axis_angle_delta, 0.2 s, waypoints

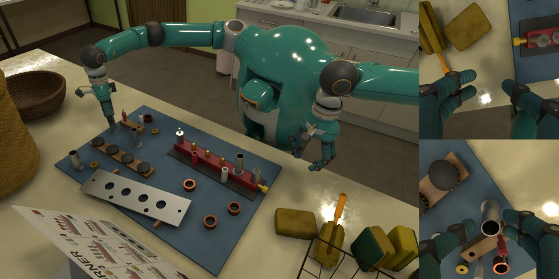R 585 -325 83, 0 0 -100, -32 -95 0, 34, tips 0 -26 145, 12 25 147, -12 25 146. L 319 314 190, 0 0 -100, 3 -100 0, 32, tips 0 25 145, 12 -24 147, -12 -24 147. Base. Camera 833 493 683, -50 -54 -67, -75 66 2

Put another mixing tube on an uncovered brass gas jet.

right position: 0.0 0.0 -0.3; rotation: 0.03 1.00 -0.04 0.5; gripper: 3.4; thumb: 0.0 0.0 0.0; index: 0.0 0.0 0.0; middle: 0.0 0.0 0.0
left position: 0.0 0.1 0.0; gripper: 3.2; thumb: 0.0 0.0 0.0; index: 0.0 0.0 0.0; middle: 0.0 0.0 0.0
base: -0.1 0.0 0.0
